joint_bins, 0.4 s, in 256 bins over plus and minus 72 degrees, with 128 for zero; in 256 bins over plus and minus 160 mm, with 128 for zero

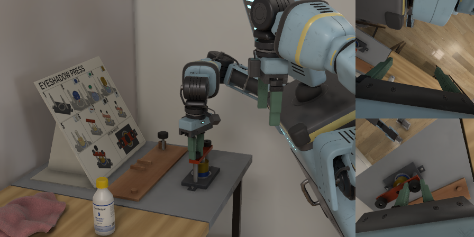R joints 140 46 -97 124 107 -89 118, 405 -178 107, 0 0 -100, 66 75 0, 28. L joints 18 133 65 111 -30 107 -119, 283 231 370, 0 0 -100, 0 100 0, 110. Torso joints 375. Base. Camera 519 1249 693, -4 -95 -31, -100 4 -1

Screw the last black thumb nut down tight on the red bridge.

134 127 122 128 130 132 200 90 128 128 128 128 128 128 128 255 128 128 128 128
